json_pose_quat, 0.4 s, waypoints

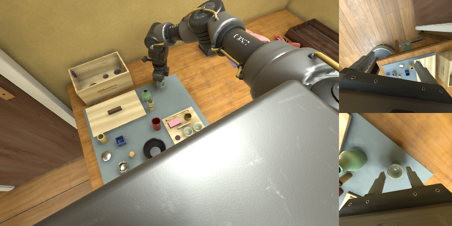R 611 -268 52, -1 0 -100, 72 -69 -1, 57. L 411 371 318, 0 0 -100, 84 -54 0, 110. Base. Head -30 62. Camera 106 -32 739, 41 -23 -88, -50 -87 0
{"right": {"position": [0.611, -0.268, 0.052], "rotation": [0.002, -0.919, -0.393, 0.003], "gripper": 0.057}, "left": {"position": [0.411, 0.371, 0.318], "rotation": [0.000, 0.878, 0.479, 0.000], "gripper": 0.110}, "base": [0.000, 0.000, 0.000], "head": [-0.522, 1.083]}

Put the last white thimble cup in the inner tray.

{"right": {"position": [0.611, -0.268, 0.039], "rotation": [0.001, -0.920, -0.393, 0.002]}}
